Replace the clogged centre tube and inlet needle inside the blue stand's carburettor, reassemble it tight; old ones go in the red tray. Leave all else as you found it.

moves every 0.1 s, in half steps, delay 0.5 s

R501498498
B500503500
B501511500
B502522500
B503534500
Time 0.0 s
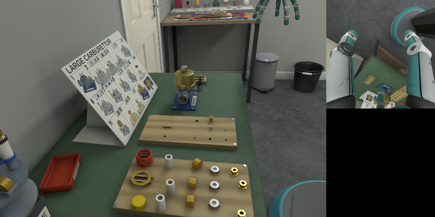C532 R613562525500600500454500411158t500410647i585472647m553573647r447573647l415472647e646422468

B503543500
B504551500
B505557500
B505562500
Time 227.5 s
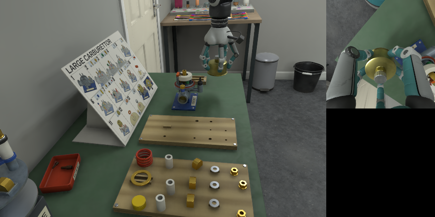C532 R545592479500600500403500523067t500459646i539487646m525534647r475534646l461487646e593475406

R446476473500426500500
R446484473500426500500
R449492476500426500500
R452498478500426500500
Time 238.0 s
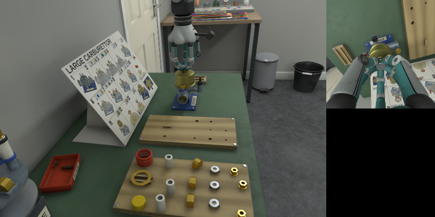C532 R513586464500600500400500498018t500483647i516495646m510514647r490514647l484495646e580479400

R504500500500602500500
R504500500500602500500
R504500500500604500500
R504500500500604500500
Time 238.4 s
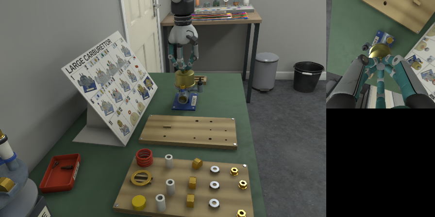C532 R513586464500600500428500569018t500483647i516495646m510514647r490514646l484495646e580479400

R504500500500604500500
R504500500500604500500
R504500500500602500500
R504500500500602500500
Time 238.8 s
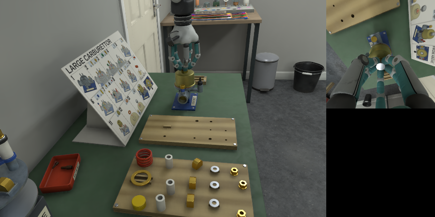C532 R513586464500600500498500600018t500483647i516495646m510514646r490513646l484495646e580479400

R504500500500604500500
R504500500500604500500
R504500500500604500500
R504500500500604500500
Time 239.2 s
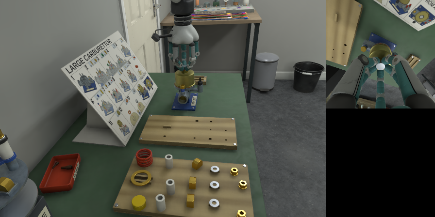C532 R513586464500600500570500572018t500483647i516495646m510514646r490513646l484494646e579479400

R504500500500596500500i482505489m490485490r511485489l517505490
R503500499500560500500
hold
hold
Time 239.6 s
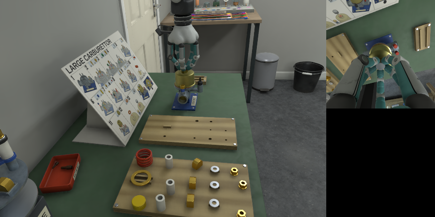C532 R513586464500600500600500501018t500483647i516495646m509513646r490513646l484494646e580479400

hold
R504500500500498500500t500507496i491503495m495493495r505492495l509502495
R504500500500496500500t500499500i499500500m500499500r500499500l501500500
R503500499500494500500i501500500m500501500r500501500l499500500
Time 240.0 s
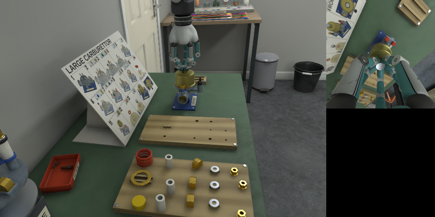C532 R513586464500600500585500448017t500483647i516495646m509513646r490513646l483495646e580479400

R503500499500492500500m501501500r500501500
R503500499500486500500t500500499i501500499l500500499
R503500499500476500500t500499500m501501500r500501500l499500500
R503500499500458500500t500495500i505498500m503504500r498504500l496499500
R503500499500440500500t500494499i506498500m504505500r497506499l494499500
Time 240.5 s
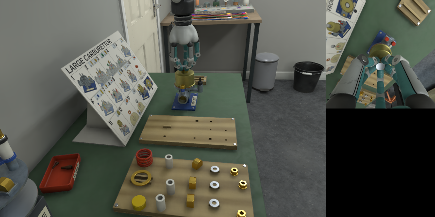C532 R513586464500600500586500449019t500482647i516494647m510514646r489513647l483494646e580479400

R502498501500420500500r497504500l495499500
R500498500500404500500t500499500i502499500m502502500l498500500
R501498498500398500500
R503498499500398500500
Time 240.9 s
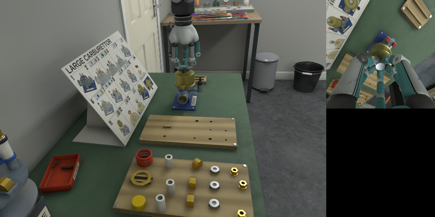C532 R513586464500600500591500459022t500480647i518494646m510515647r488515647l481493646e580479400

R503496499500398500500
R502498501500398500500
R502498501500398500500
R503498499500398500500
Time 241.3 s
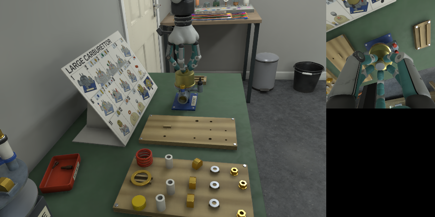C532 R513586464500600500599500516033t500475646i523492646m514520647r486519647l476492646e579479400

R503498499500398500500
R501498498500398500500
R501498498500398500500
R503498499500398500500
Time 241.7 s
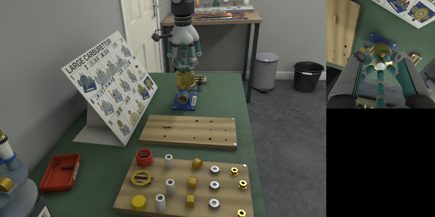C532 R513586464500600500559499581033t500475647i523492646m514520646r485519647l476493646e579479400

R503498499500398500500
R502498501498398499500
R502498501498398499500
R503500499500398500500
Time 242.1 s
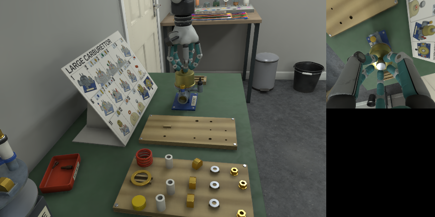C532 R513586464500600501485499599033t500475647i523492646m514520646r485519647l476493646e580479400

R501498498500398500500
R501498498500396500500
R503498499500396500500
R503498499500398500500
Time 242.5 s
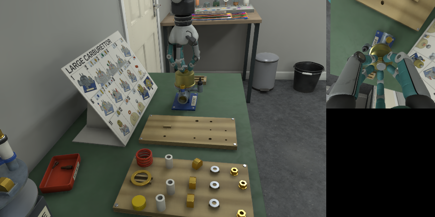C532 R513586464500600500420500559033t500475647i523492646m514520646r485519647l476493646e580479400

R503498499500398500500
R501498498500398500500
R501498498499398502500
R503498499499398502500
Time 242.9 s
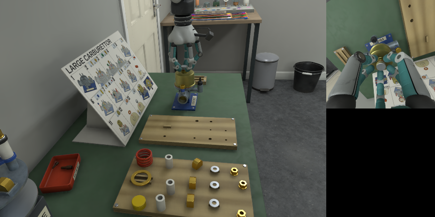C532 R513586464500600500401500485033t500475647i523492646m514520646r485519647l476493646e579479400

R503498499500398500500
R503498499500398500500
R502498501500398500500
R502498501502404501500
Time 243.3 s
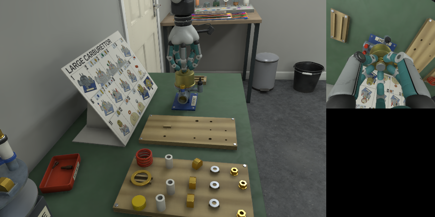C532 R513586464500600500440500420033t500475647i523492646m514520646r485519647l476493646e579479400

R501498498502440501500
R501498498500480500500
R503498499
hold
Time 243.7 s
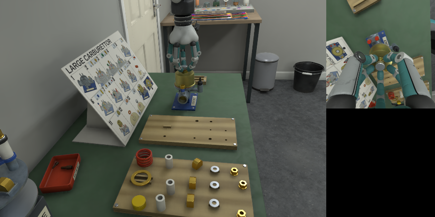C532 R513586464500600499514499401033t500475647i523492646m514520646r485519647l476493646e579479400

Rt500502500i499500500m499499500r502498500l501500500
R503498499500502500500t500505500i496501500m497496500r504496500l504501500
R501498498500504500500t500505500r504496500l504501500
R501498498500506500500t500505500i496502500m497496500r504495500l505501500
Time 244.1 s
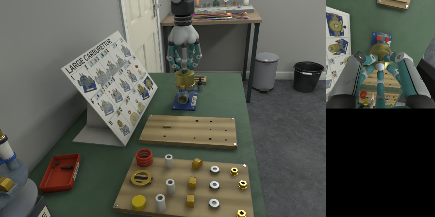C532 R513586464500600500557500418033t500475647i523492646m514520646r485519647l476493646e579479400

R503500499500508500500t500505500i496502500m497496500r503495500l505501500
R503500499500514500500t500501500i496502500m497496500r503495499l505501500
R503500499500524500500i496501500m497496500r500499499l501500500
R503500499500542500500t500502499i499500500m499499499r502497498l502501499
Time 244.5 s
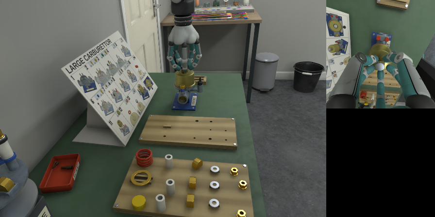C532 R513586464500600500556500417027t500479647i521493646m513518647r488517647l478493647e579479400

R502500501500560500500t500508496i494502496m495494495r506491495l508503495
R502500501500580500500t500513494i487505492m491489492r510485491l515505492
R502498501500596500500t500511495i488504493r509486492l514504493
R503498499502602501500t500511494i487504492m490488491r509484490l515504492
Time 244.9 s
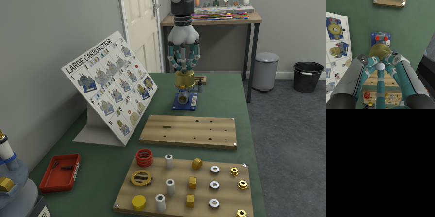C532 R513586464500600500548500412020t500481648i517494647m510514647r490515648l482494647e579479400

R503498499502602501500t500512493i486505491m489486490r510483489l516504491
R504498500500602500500t500514493i484505491m488485489r511481488l518505490
R503498502500602500500
R503498502500602500500
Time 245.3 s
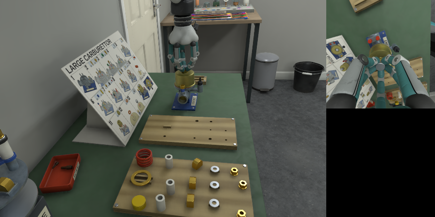C532 R513586464500600500498500400018t500483647i516495646m510513646r491514647l483495646e579480400

R504498500500602500500r510481488
R504498500500604500500
R504498500500604500500
R504498500500602500500
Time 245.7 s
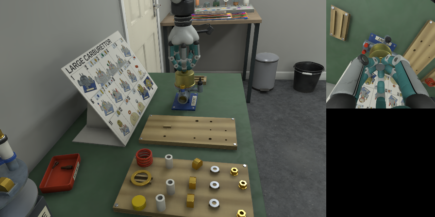C532 R513586464500600500428500430018t500483647i516495646m510513646r491514647l483495646e580479400

R504498500500602500500
R504498500500602500500
R504498500500602500500
R504498500500602500500
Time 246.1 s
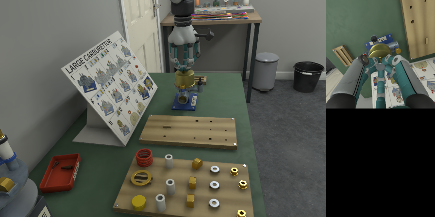C532 R513586464500600500400500501018t500483647i516495646m510513646r491514647l483495646e580479400

R504498500500602500500
R504498500500604500500i484506490
R504498500500604500500
R504498500500602500500
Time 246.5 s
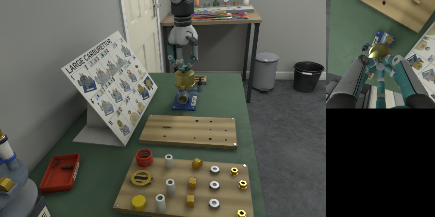C532 R512586464500600501429500571018t500483647i516495646m510513646r491514647l483495646e579479400

R504498500500602500500
R505498499500602500500
R505498499500602500500
R505498499500602500500
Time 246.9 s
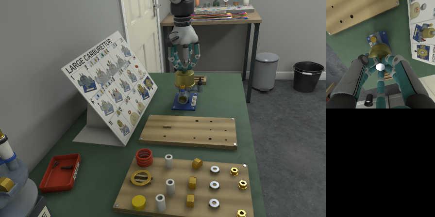C532 R512586464500600500500500600017t500483647i516495646m510513646r491514647l483495646e579479400

R505498499500602500500
R503498499500604500500t500514492m487486489r509481488
R503498499500604500500
R503498499500602500500
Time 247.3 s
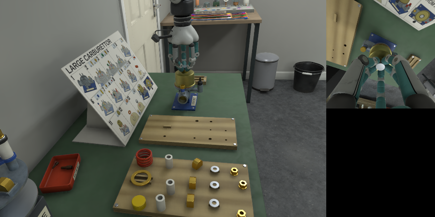C532 R513586464500600500570500571017t500483647i516495646m510513646r491514647l483495646e579479400

R503498499500594500500
R503498499500560500500
hold
Rt500512493i487505492m490488491r508483489l515505491
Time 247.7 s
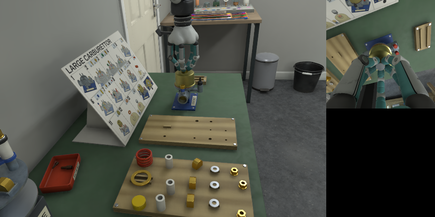C532 R513587464500600500600500500017t500483647i516495646m510513646r491514647l483494647e579480401

Rt500510495i490504494m491491493r506485492l512504493
hold
Rt500508496i492503496m493493495r505489494l510504495
R503498499500498500500t500503499i497501499m498497499r502496498l504501499
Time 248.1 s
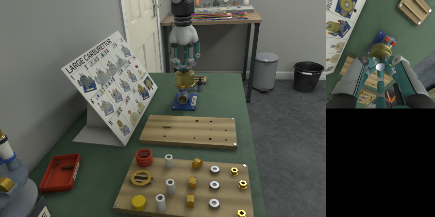C532 R513587464500600499585500448017t500483647i516495646m509513646r491514647l483494647e579480401

R503498499500496500500t500500499i501500500m501500500r501500500l500501500
R503498499500496500500t500499500m501500500r500501500l500500499
R503500499500494500500i501500499m501500499l500500499
R503500499500486500500t500499499m501501499r500501499l499500499
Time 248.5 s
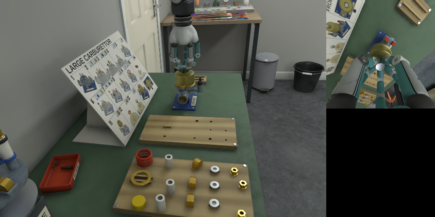C532 R513587464500600499585500448018t500482647i516495646m509513646r490514648l483494647e579480401

R501498498500474500500t500497499i503499499m502502499r499502499l497500499
R501498498502458501500t500494499i506498500m504505500r496506499l494499500
R503498499502440501500i506498501r496505499l495499500
R503498499500420500500t500498500i503498501l498499500
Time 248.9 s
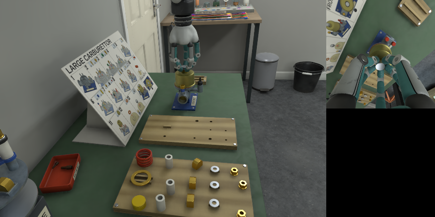C532 R513586464500600499587500450021t500481647i517495646m510514647r489515648l481493647e579479401

R503498499500406500500i501499501r499501500
R500498500500400500500l501500500
R500498500500398500500
R503498499500396500500
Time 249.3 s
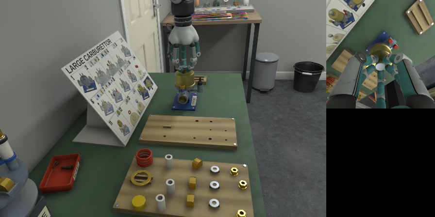C532 R513587464500600500597500474029t500476646i521494645m513517646r487518647l477493646e579479400

R503498499500398500500
R503498499500398500500
R503498499500398500500
R503498499500398500500
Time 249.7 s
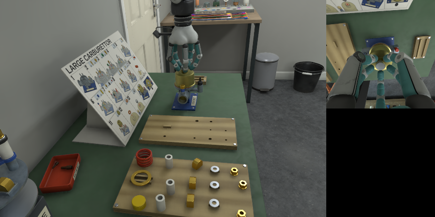C532 R513586464500600500590500544033t500475646i523492647m514519646r485520646l477492646e579479400

R503498499500398500500
R503498499500398500500
R502498501500398500500
R500498500500398500500
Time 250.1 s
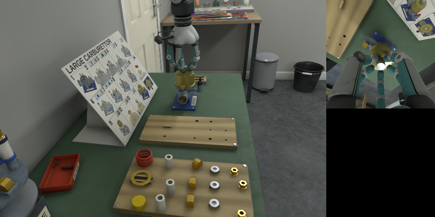C532 R513587464500600500533500594033t500475646i523492647m514520646r485520647l477492646e579479400

R501498498500398500500
R503498499500396500500
R503498499500396500500
R503498499500398500500
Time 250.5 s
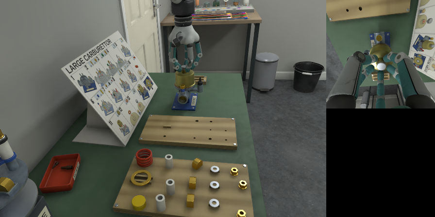C532 R513586464500600501457500590033t500475646i523492647m514520646r485520647l477492646e580479400

R501500498500398500500
R501498498500398500500
R503498499500398500500
R503498499500398500500
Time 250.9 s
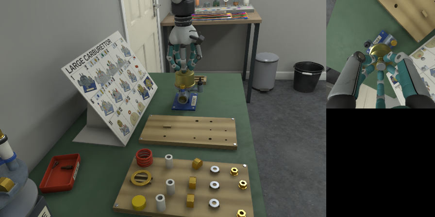C532 R513586464500600500406500533033t500475646i523492647m514520646r485520647l477492646e580479400

R503498499500398500500
R502498501500398500500
R502498501500398500500
R501498498500398500500
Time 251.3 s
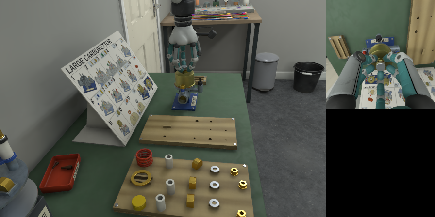C532 R513586464500600500409500457033t500475646i523492647m514520646r485520647l477492646e580479400

R501498498500398500500
R503498499502398501500
R503498499502404501500
R503498499500440500500
